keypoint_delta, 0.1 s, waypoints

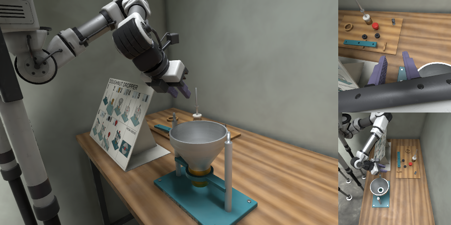R 22 137 596, 43 69 58, 82 -4 -57, 32. Base. Camera 399, -3 31 95, 100 8 0

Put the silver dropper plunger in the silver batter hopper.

R520492599508499498504501493 B501501500
